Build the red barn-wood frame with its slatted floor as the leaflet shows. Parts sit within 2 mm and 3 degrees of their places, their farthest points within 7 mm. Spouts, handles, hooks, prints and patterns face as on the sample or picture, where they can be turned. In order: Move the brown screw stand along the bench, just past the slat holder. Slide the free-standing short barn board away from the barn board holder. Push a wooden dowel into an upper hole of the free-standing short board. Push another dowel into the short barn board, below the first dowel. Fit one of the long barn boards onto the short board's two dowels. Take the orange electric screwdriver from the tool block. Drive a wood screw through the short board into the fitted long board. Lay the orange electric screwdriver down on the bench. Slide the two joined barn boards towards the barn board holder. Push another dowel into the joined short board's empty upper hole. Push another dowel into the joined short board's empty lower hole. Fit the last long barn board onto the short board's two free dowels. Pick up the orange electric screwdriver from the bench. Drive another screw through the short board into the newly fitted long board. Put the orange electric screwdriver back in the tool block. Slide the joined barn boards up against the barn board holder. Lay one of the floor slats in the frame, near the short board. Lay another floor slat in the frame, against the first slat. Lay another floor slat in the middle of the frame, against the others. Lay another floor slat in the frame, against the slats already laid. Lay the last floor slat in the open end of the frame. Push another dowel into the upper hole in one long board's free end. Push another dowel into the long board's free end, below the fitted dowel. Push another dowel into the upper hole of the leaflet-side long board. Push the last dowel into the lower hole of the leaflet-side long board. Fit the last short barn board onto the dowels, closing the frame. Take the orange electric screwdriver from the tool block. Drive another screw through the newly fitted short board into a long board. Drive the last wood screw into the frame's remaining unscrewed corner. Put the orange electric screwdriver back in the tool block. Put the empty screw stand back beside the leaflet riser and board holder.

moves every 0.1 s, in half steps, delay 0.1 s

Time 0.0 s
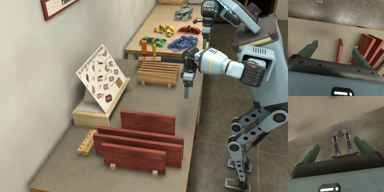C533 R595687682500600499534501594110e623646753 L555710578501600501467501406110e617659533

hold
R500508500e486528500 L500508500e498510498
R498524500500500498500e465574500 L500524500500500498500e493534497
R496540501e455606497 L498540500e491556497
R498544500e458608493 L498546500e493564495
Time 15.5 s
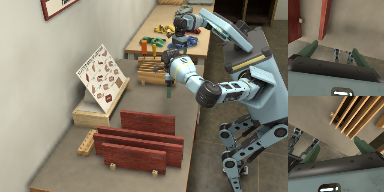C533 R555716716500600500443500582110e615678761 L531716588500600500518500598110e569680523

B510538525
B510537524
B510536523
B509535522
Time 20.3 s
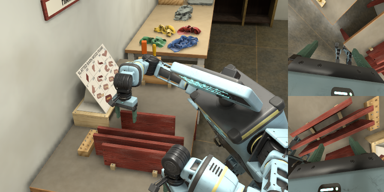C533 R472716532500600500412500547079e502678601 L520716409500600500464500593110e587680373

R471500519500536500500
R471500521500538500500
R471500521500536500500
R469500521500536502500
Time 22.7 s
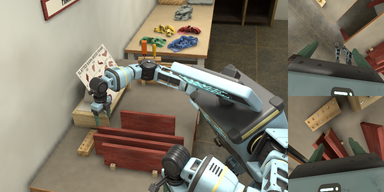C533 R439735554501600500556500583079e500686601 L520716409500600500464500593110e587680373

R480524513500536500500
R478526514500536500500
R478526514500536500500
R480526515500538500500
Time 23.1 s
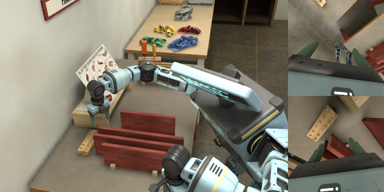C533 R435740557500600500574500567079e499687599 L520716409500600500464500593110e587680373

R480526513500538502500
R478526514500536502500
R478526514500536500500
R478526514500536500500
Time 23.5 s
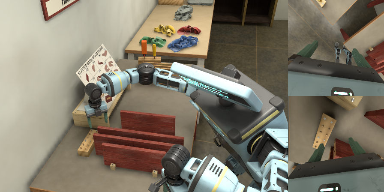C533 R429747560500600500592500540079e497690597 L520716409500600500464500593110e587680373

R478526516500536502500
R478526516500536502500e491508483
R478526514500536500500e493510479
R478526514500536500500e492512477
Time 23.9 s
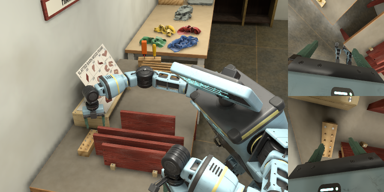C533 R425753564500600500599500513079e496693593 L520716409500600500464500593110e587680373

R480526513500536500500
R480520513500532502500
R484520511500526500500
R489512508500518500500
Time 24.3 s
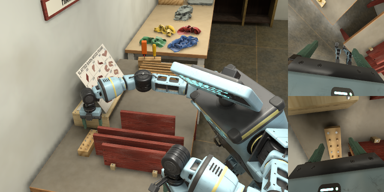C533 R420758567500600500599500486079e494696588 L520716409500600500464500593110e587680373

R494508503500512500500
R496502503
hold
hold
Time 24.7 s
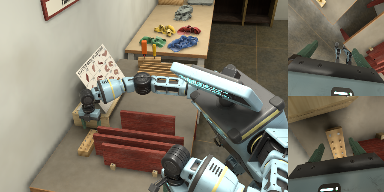C533 R418760568500600500597499476079e493698586 L520716409500600500464500593110e587680373

R500510500
R498522502
R498532502500502500500
R500538500
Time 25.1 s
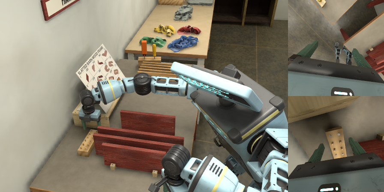C533 R418762568500600500597500476079e493699585 L520716409500600500464500593110e587680373

R502540498
R500538500
R500534500
R500530500
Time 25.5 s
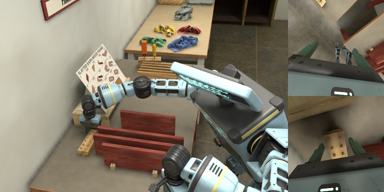C533 R418771568500600500597500475079e493704584 L520716409500600500464500593110e587680373

R500520500
R500512500
hold
hold
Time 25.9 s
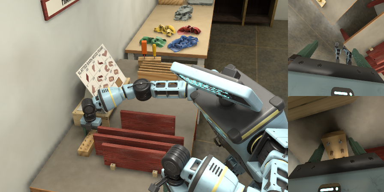C533 R418776568500600500597500475079e493707583 L520716409500600500464500593110e587680373

R500500500500500500460
R500500500500500500460
R500500500500500500460
R500500500500500500460
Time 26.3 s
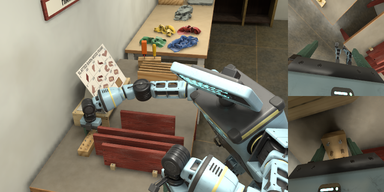C533 R418776568500600500597500475060e492707583 L520716409500600500464500593110e587680373

R500500500500500500490
R500500500500500500490
R500500500500500500490
hold
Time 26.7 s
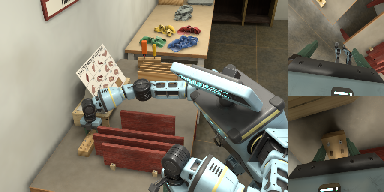C533 R418776568500600500597500475060e493707583 L520716409500600500464500593110e587680373

hold
hold
hold
R500494500
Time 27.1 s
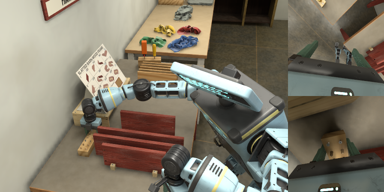C533 R418776568500600500597500475060e493707583 L520716409500600500464500593110e587680373

R500484500
R500468500
R500454500
R502436500
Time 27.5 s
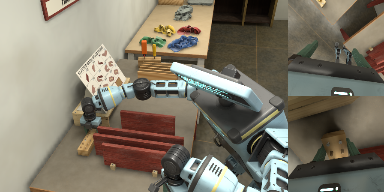C533 R418773568500600500597500475060e493705584 L520716409500600500464500593110e587680373

R504422497e503454516
R506410497e505448515
R508402499e509446517
R516404499
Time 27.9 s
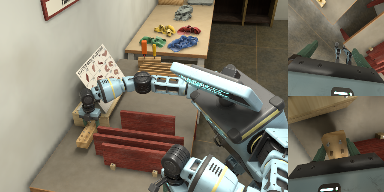C533 R419757568500600500597500475060e493696587 L520716409500600500464500593110e587680373

R526412500
R541428503
R558444505
R576462508
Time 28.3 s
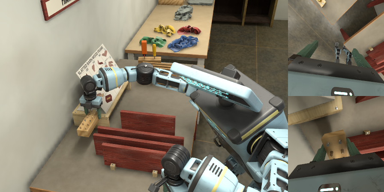C533 R425738568500600500597500475060e497686595 L520716409500600500464500593110e587680373

R591476512
R599486512e555500586
R603490512e555504578
R605492511e556512572
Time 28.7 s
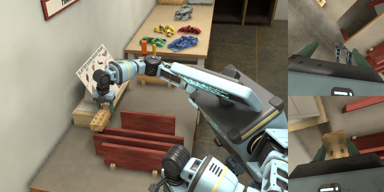C533 R444732570500600501597500475060e507684613 L520716409500600500464500593110e587680373

R603492512e555516564
R593492511e549514551
R579494510
R556496505
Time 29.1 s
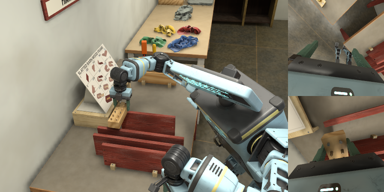C533 R466730573500600501597501475060e519687627 L520716409500600500464500593110e587680373

R533496503
R514498502
R504498499498500500500
hold
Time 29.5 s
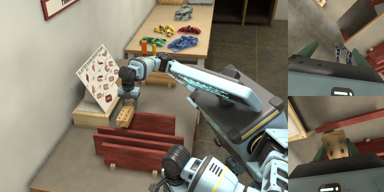C533 R474730574500600501597500475060e524689631 L520716409500600500464500593110e587680373

hold
B499499499
B498496492
B494489480
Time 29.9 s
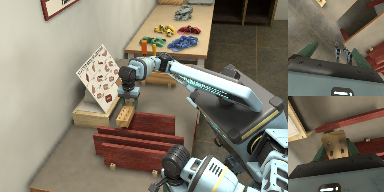C533 R474730574500600500597500475060e524689631 L520716409500600500464500593110e587680373

B490482466
B486476455
B484472447
B482470442
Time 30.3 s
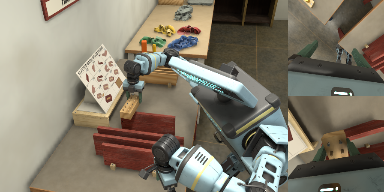C533 R482730595500600501594500466060e537689647 L512716426500600500473500596110e575680384

B482469440
B482470442
B484473449
B488479459
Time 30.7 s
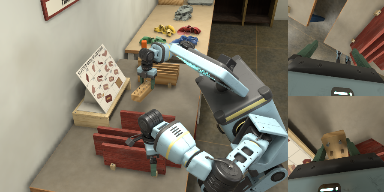C533 R502730633500600500586500450060e565689674 L501716462500600500491500600110e556680409

B492485471
B496492484
B499496493
B499494490
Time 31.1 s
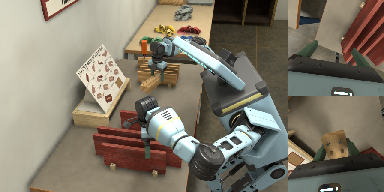C533 R515730651500600500581500442060e582689686 L498716481500600500501500600110e547680423

B498487478
B497480465
B496474456
B495470450
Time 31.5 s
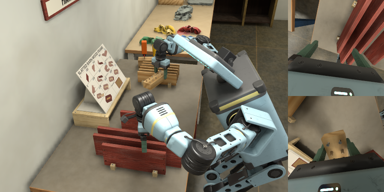C533 R523730662500600501578500437060e592689693 L495716493500600500507500600110e541680433

B495468446
B494467444
B494469447
B495471452
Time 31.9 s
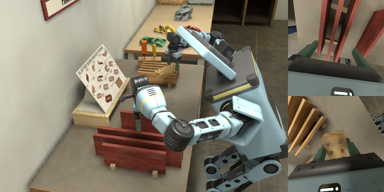C533 R546730691500600500566500425060e620689710 L492716528500600500523500597110e527680461

B497476460
B498482469
B498489480
hold
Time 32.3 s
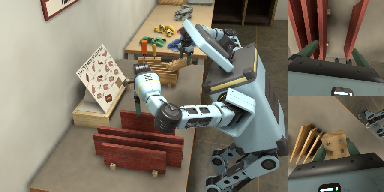C533 R568730711500600500556500417060e643689720 L493716557500600500535500594110e519680485

hold
hold
hold
hold
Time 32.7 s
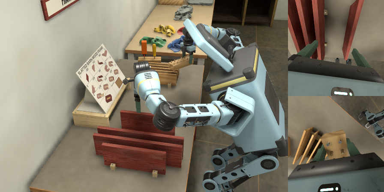C533 R570730711500600500555500417060e645689720 L493716558500600500536500593110e519680487

hold
hold
hold
hold
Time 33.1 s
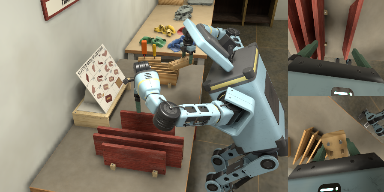C533 R570730712500600500555500417060e645689721 L493716559500600500536500593110e519680487

hold
R502498512500504500500
R502498526500510500500
R504498550498518502500
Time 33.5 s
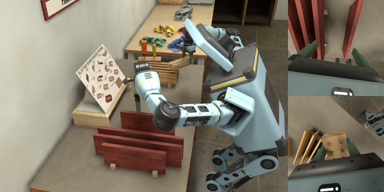C533 R570730713501600500554500416060e645689721 L493716559500600500536500593110e519680487

R506500574498524502500
R506506588500530502500
R507518594500536502500
R507534594500536500500
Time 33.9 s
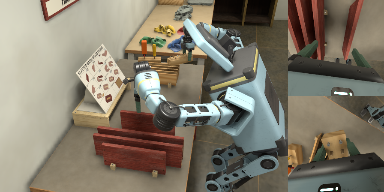C533 R571731727500600500539500408060e647691721 L494716559500600500536500593110e519680487

R508548588500536500500
R508558584502536502500e490506502
R507564582502536502500e486506502
R505566580500536502500e476506502
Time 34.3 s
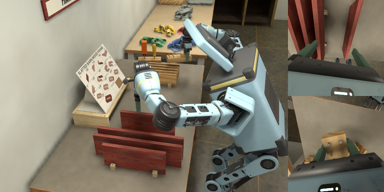C533 R573741747500600499511499401060e645693721 L493716559500600500536500593110e519680487

R505568580500536502500e466508503
R505570578502532502500e460510502
R508576572502528500500
R504576560502516502500
